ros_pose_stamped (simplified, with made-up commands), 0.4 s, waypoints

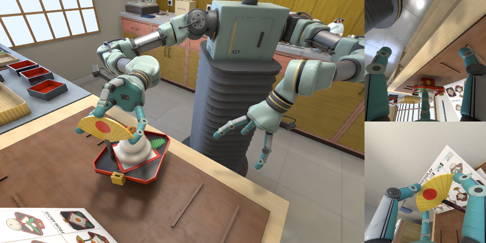R 584 -474 284, 96 -29 0, 0 0 -100, 88, tips 0 -19 147, 59 35 146, -59 35 146. L 504 -123 124, -2 -38 -93, 90 40 -19, 142, tips 0 82 146, 71 -41 147, -71 -41 146. Base. Camera 874 -352 515, -77 9 -63, 8 100 5
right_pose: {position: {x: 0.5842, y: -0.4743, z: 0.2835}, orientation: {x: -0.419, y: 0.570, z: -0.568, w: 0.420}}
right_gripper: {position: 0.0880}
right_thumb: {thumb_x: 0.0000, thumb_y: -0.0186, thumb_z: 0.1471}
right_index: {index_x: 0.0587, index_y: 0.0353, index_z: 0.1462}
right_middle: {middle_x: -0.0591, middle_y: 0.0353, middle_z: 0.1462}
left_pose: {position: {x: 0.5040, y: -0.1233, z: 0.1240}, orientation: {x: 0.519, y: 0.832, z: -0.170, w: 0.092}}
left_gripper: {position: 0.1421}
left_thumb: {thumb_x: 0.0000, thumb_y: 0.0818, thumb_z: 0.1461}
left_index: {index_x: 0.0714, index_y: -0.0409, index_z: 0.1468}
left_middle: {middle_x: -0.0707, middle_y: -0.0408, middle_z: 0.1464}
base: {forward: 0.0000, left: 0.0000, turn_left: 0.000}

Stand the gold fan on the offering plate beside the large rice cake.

right_pose: {position: {x: 0.5844, y: -0.4748, z: 0.2621}, orientation: {x: -0.422, y: 0.570, z: -0.568, w: 0.417}}
right_gripper: {position: 0.0730}
right_thumb: {thumb_x: 0.0000, thumb_y: -0.0080, thumb_z: 0.1424}
right_index: {index_x: 0.0538, index_y: 0.0274, index_z: 0.1472}
right_middle: {middle_x: -0.0537, middle_y: 0.0268, middle_z: 0.1472}
left_pose: {position: {x: 0.5041, y: -0.1232, z: 0.1239}, orientation: {x: 0.519, y: 0.832, z: -0.170, w: 0.092}}
left_gripper: {position: 0.1417}
left_thumb: {thumb_x: 0.0000, thumb_y: 0.0817, thumb_z: 0.1461}
left_index: {index_x: 0.0713, index_y: -0.0408, index_z: 0.1469}
left_middle: {middle_x: -0.0716, middle_y: -0.0414, middle_z: 0.1465}
base: {forward: 0.0001, left: -0.0001, turn_left: 0.000}
